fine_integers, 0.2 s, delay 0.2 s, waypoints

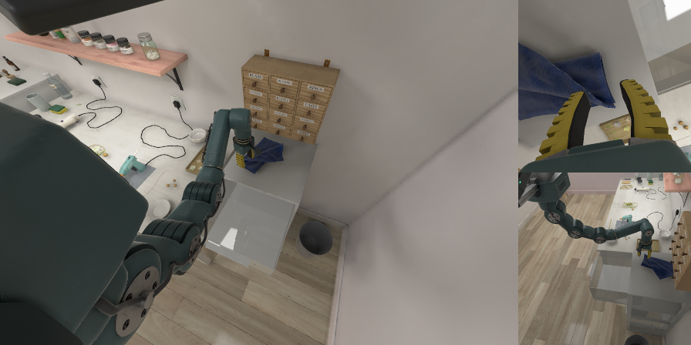R -84 511 944, 0 2 -100, -19 -98 -2, 48. Base. Head 113 54. Camera 171 67 1565, -23 53 -81, 92 40 0
-8367,51095,94446,-31066,2945,-35,4752,0,0,0,19775,9505

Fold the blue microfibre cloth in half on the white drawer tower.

-7837,50049,91358,-30994,2393,-83,4675,-24,-50,1,19761,9502
